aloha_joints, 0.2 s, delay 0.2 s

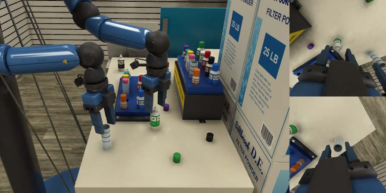R joints 10 -34 128 -5 -87 31, 250 -265 93, 11 -10 -99, -66 -75 0, 48. L joints -49 31 59 0 -90 -7, 429 -191 99, 0 0 -100, -83 -55 0, 54. Torso joints 845. Base. Camera 235 -916 566, 18 85 -50, 98 -20 1
[-0.862, 0.546, 1.026, 0.000, -1.579, -0.124, 0.58, 0.183, -0.590, 2.236, -0.079, -1.519, 0.541, 0.51, 0.845, 0.000, 0.000, 0.000]

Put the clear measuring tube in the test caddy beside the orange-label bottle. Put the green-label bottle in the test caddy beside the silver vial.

[-0.861, 0.590, 0.782, 0.001, -1.377, -0.125, 0.57, 0.188, -0.581, 2.090, -0.075, -1.377, 0.547, 0.51, 0.845, 0.000, 0.000, 0.000]
